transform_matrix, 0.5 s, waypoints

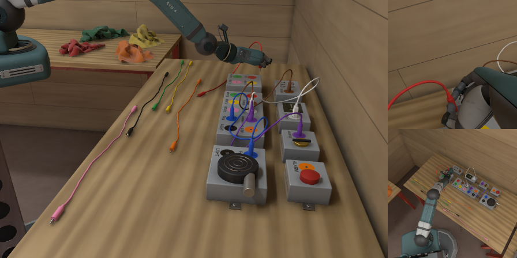R 808 -301 103, 81 23 -54, 32 -95 6, 1, tips 17 36 106, 19 58 107, 6 45 63. Base. Camera -119 -1151 481, 53 71 -46, 81 -59 0
matrix: 0.492 0.315 0.811 0.808 0.219 -0.947 0.235 -0.301 0.842 0.062 -0.535 0.103; gripper: 0.001; thumb: 0.017 0.036 0.106; index: 0.019 0.058 0.107; middle: 0.006 0.045 0.063
base: 0.000 0.000 0.000

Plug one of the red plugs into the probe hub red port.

matrix: 0.483 0.326 0.813 0.805 0.177 -0.945 0.274 -0.268 0.858 0.012 -0.514 0.090; gripper: 0.000; thumb: 0.018 0.039 0.104; index: 0.019 0.055 0.106
